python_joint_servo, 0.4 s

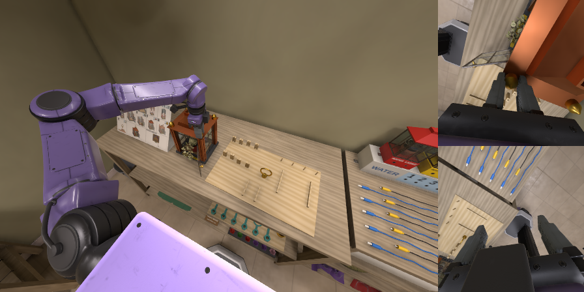R joints 167 17 -22 85 17 -91 48, 462 -479 400, 0 0 -100, -71 -71 0, 94. L joints 124 61 55 102 74 99 111, 501 316 226, 0 0 -100, 97 26 0, 24. Torso joints 841. Base. Head 26 50. Camera 119 34 693, 58 28 -77, 44 -90 0
right.servo_j([2.912, 0.292, -0.391, 1.479, 0.292, -1.592, 0.846])
right.gripper.move(0.094)
left.servo_j([2.160, 1.061, 0.960, 1.789, 1.294, 1.722, 1.930])
left.gripper.move(0.024)
torso.move(0.841)
base.move(0.000, 0.000, 0.000)
head.move(0.455, 0.873)

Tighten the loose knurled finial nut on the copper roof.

right.servo_j([2.911, 0.292, -0.391, 1.478, 0.292, -1.592, 0.846])
left.servo_j([2.207, 1.044, 0.898, 1.789, 1.336, 1.687, 0.872])
left.gripper.move(0.000)
base.move(0.000, 0.000, -0.001)
